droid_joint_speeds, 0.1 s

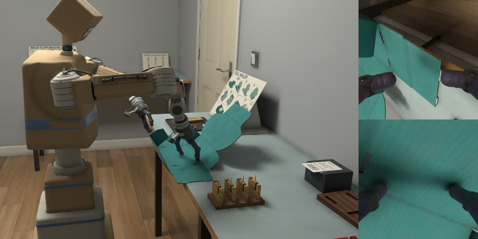R joints 98 7 -111 82 -56 -5 45, 487 -59 19, 28 18 -94, -52 85 1, 72, tips 0 -45 146, 0 44 147. L joints 64 76 -82 117 -32 8 43, 386 252 42, 33 -67 -66, 2 71 -71, 46, tips 0 31 130, 0 -31 131. Torso joints 437. Base. Camera 82 -1463 589, 24 93 -27, 97 -24 2

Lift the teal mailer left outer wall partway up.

[0.00, 0.00, 0.00, 0.00, 0.00, 0.00, 0.00, 0.43, 0.000, 0.000, 0.000, 0.000, 0.000, 0.000, -0.25, -0.16, -0.10, -0.17, 0.24, -0.10, -0.20, 0.64, 0.000, 0.000, 0.000, 0.000, 0.000, 0.000, 0.000, 0.000, 0.000, 0.00]
